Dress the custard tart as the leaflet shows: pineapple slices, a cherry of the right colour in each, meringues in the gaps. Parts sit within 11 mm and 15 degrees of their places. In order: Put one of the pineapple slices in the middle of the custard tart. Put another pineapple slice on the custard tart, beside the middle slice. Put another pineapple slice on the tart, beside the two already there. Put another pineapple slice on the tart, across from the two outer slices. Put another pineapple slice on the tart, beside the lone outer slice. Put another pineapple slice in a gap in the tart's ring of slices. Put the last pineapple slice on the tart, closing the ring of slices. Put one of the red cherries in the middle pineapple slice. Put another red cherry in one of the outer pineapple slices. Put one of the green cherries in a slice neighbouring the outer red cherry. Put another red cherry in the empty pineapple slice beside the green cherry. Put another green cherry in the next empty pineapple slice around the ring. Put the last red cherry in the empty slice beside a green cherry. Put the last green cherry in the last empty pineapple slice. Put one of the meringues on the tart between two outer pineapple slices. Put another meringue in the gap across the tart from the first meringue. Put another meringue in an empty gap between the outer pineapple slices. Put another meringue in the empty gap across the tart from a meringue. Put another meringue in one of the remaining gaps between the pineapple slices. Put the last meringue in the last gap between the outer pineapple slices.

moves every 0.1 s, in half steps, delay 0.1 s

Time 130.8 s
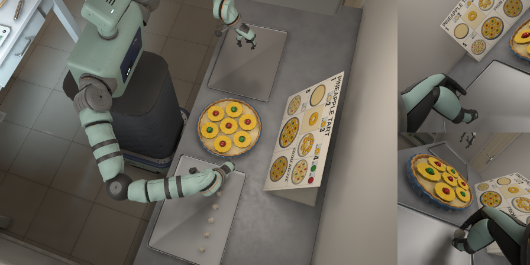C567 R500811337500600500569500572011t513523604i512555605m505536560e412766314 L524790464500600500405500532024t513486605i513435606m505463562e482728542

R549476576500476500500
R549482579500476500500
R549486579500478500500
R549490579501478498500
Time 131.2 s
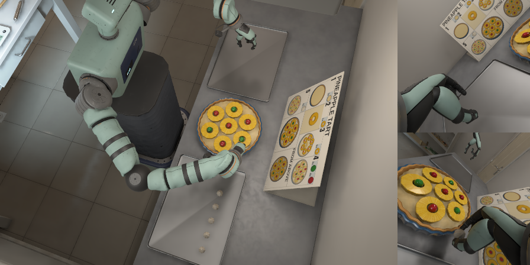C567 R512806354499600500555500583010t513523604i512555605m505536560e427766321 L524790464500600500405500532024t513486605i513435606m505463562e482728542

R549496579501476498500
R548500577498476499500
R544506569498480499500
R537510559500484497500
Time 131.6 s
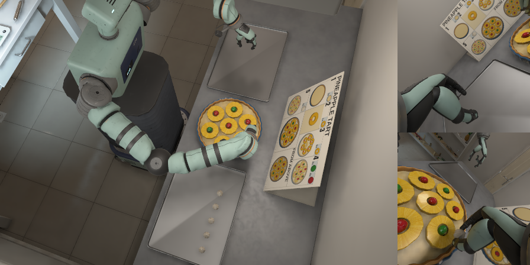C567 R522806369499600500541500591010t513523604i512555605m505536560e443766334 L524790464500600500405500531024t513486605i513435606m505463562e482728542

R524514540500488497500
R512514523498492499500
R502508510498496499500
hold
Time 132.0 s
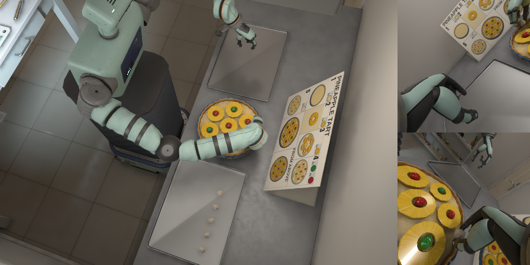C567 R528810379499600500532500595010t513523604i512555605m505536560e451766346 L524790465500600500405500532024t513486605i513435606m505463562e482728542

hold
hold
hold
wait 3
R497498497
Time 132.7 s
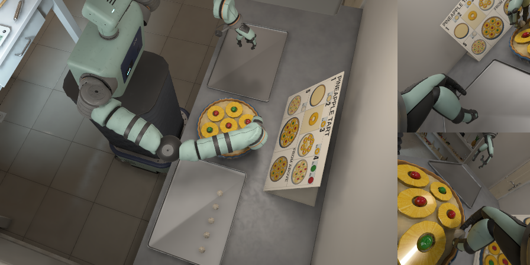C567 R528810379500600499532501595010t513523604i512555605m505536560e451766346 L524790465500600500405500532024t513486605i513435606m505463562e482728542

hold
hold
hold
R496508499
R494520501
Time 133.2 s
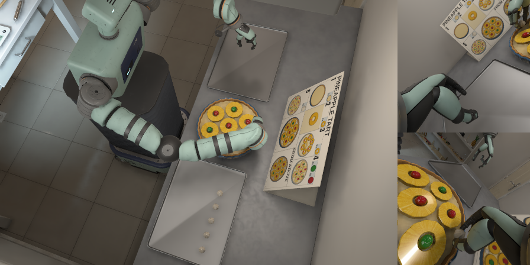C567 R528810379500600499532501595010t513523604i512555605m505536560e451766346 L524790465500600500405500532024t513486605i513435606m505463562e482728542

R494522501
R497516500
R497508500
R496500499
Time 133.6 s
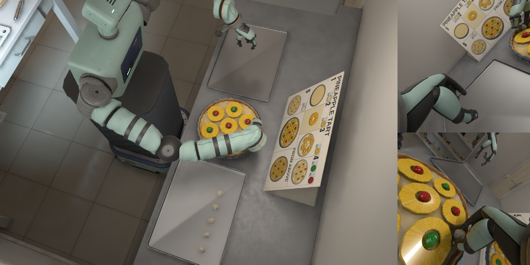C567 R528815379500600500532500595010t513523604i512555605m505536560e451769347 L524790465500600500405500532024t513486605i513435606m505463562e482728542

hold
hold
R497498500t500502500m500500499
Rt500501500i500499500m500500499
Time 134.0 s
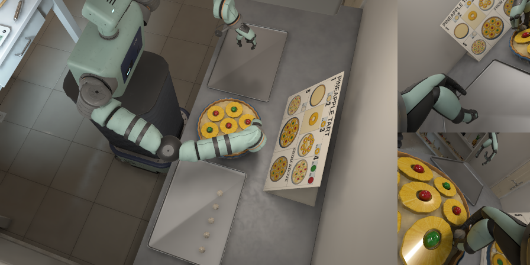C567 R528816379500600499532501595010t513523604i512555605m505537560e451769347 L524790465500600500405500532024t513486605i513435606m505463562e482728542

R497498500t500499500i500501500m500500501
Rt500499500i500502500m500500501
Rt500498500i500503500
R496494499t500498500i500503500
R496476499t500497500i500504500
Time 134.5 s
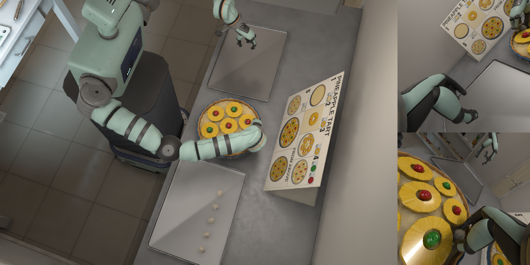C567 R528816379500600499532501595013t513521604i513557605m505537560e451769347 L524790465500600500405500532024t513486605i513435606m505463562e482728542

R495458496t500498500i500503500
R485454480502508501500m500500501e490478471
R475458461503516500500t500499500
R461470440501522498500i500501500m500500502
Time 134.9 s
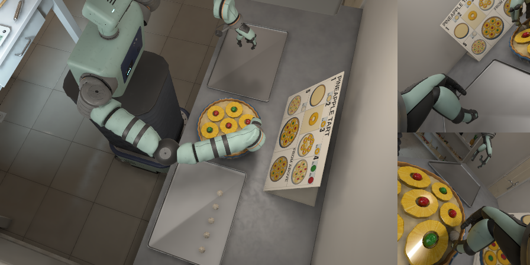C567 R527809377500600500534501594017t513519604i513560605m505537560e450766343 L524790465499600500405500532024t513486605i513435606m505463562e482728542

R452480423500528500500
R449490417502530501500
R449496417502528501500t500499500
R449498417502528501500
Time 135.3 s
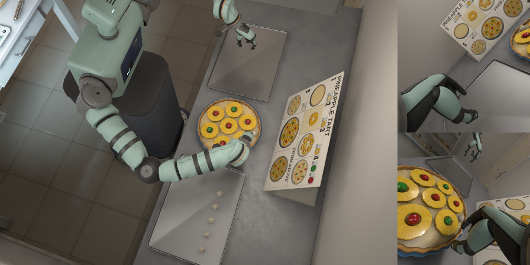C567 R516805359500600500554500584018t513518604i513561605m505536562e436765327 L524790464500600500405500532024t513486605i513435606m505463562e482728542

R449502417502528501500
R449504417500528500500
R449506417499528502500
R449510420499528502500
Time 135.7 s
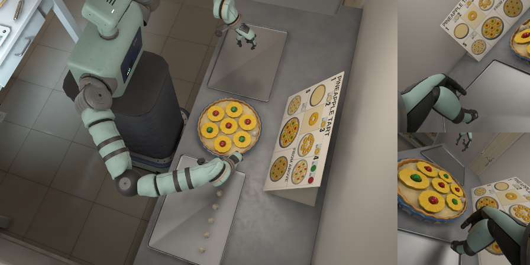C567 R506806341501600500571500570019t512518604i513561605m505536562e420765317 L524790464500600500405500532024t513486605i513435606m505463562e482728542

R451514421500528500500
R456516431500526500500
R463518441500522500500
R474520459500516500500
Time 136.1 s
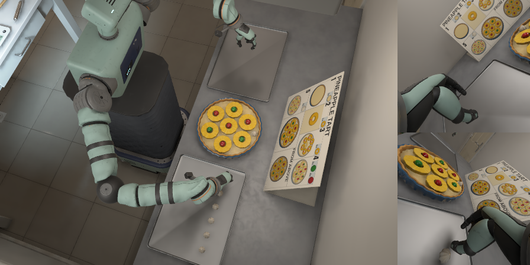C567 R496810324500600500584500554019t512518604i513561605m505536562e406763311 L524790464500600500405500532024t513486605i513435606m505463562e482728542

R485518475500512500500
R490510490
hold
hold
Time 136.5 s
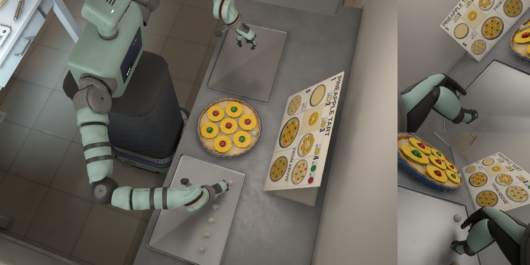C567 R493813319500600500588499548019t512518604i513561605m505536562e401763310 L524790464500600500405500532024t513486605i513435606m505463562e482728542

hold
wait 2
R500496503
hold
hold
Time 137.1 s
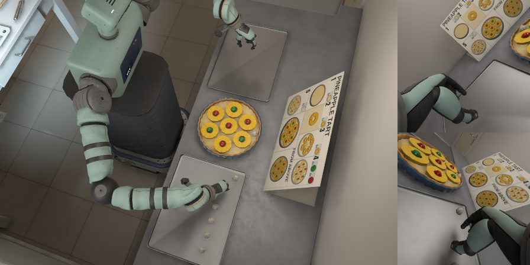C567 R493813320500600500588500548019t512518604i513561605m505536562e401763310 L524790464500600500405500532024t513486605i513435606m505463562e482728542

hold
R507486511
R518476519
R530478532
R540486543
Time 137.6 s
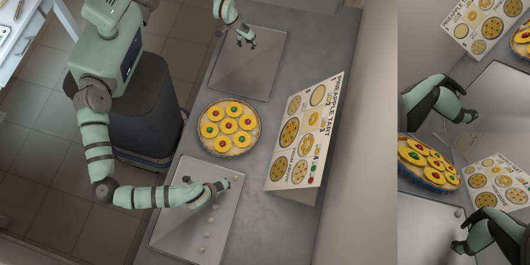C567 R495811321500600500588500548019t512518604i513561605m505536562e403763310 L524790464500600500405500532024t513486605i513435606m505463562e482728542

R548496549
R548506549
R535512536
R521514522
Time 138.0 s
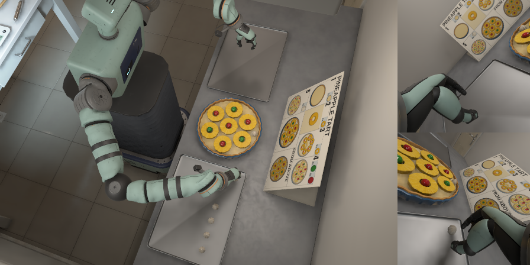C567 R504810330500600500588500548019t512518604i513561605m505536562e413765314 L524790464500600500405500531024t513486605i513435606m505463562e482728542

R508508512
R499500504500500500500
hold
hold
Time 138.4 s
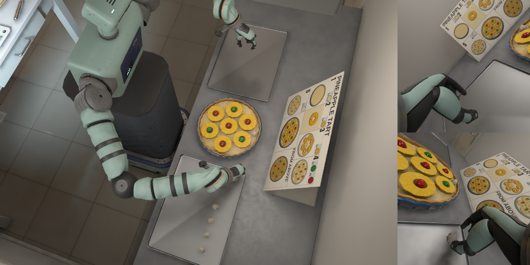C567 R508813334500600500588500548019t512518604i513561605m505536562e416767316 L524790464500600500405500532024t513486605i513435606m505463562e482728542

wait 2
R497512500t500504500i500495500
R498528499
R498530499t500504500i500495500
R499522502t500504500i500495500
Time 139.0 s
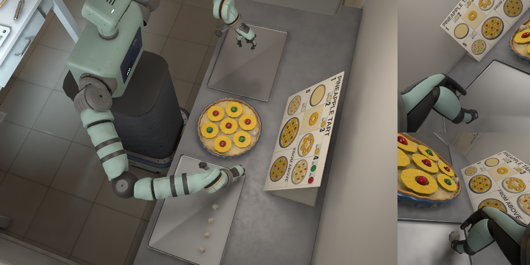C567 R508817334500600500588500548015t513520604i513558605m505536562e416768316 L524790464500600500405500532024t513486605i513435606m505463562e482728542

R499510502i500495500
Rt500499500i500499500
Rt500501499i500498499m500500499
Rm500500498
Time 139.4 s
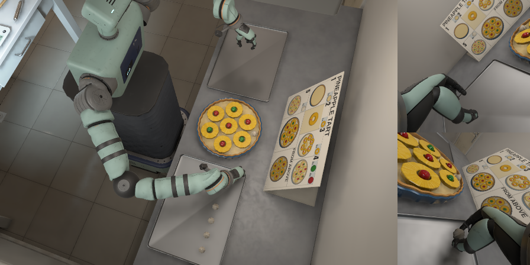C567 R508820334500600500588500548012t512521604i513556606m505536562e416770317 L524790465500600500405500532024t513486605i513435606m505463562e482728542

R497498500t500504499i500496499
R497494500t500504500m500500498
R497482500e503486497
R496466505
R489456520500492500500
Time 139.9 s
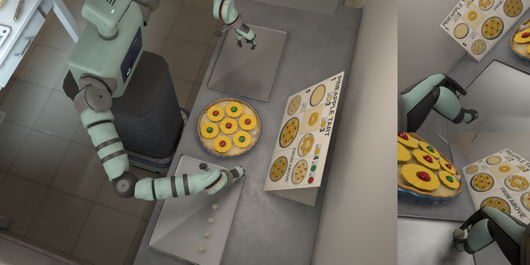C567 R508818334500600500588500548011t512522604i513555605m505537560e416769316 L524790464500600500405500532024t513486605i513435606m505463562e482728542

R481454539500482500500
R471458559500476500500
R461468577500472500500
R456478586500472500500
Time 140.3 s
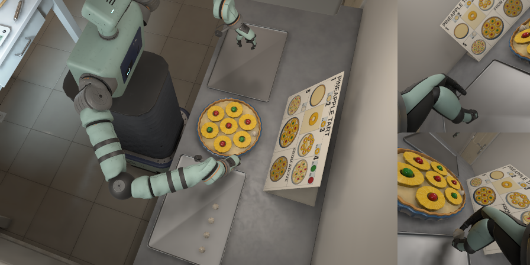C567 R503809344500600500580500560011t512522604i513555605m505537559e414764314 L524790464500600500405500532024t513486605i513435606m505463562e482728542

R457482588502472501500
R457486588502470501500
R457490588502470501500
R457494588502470501500
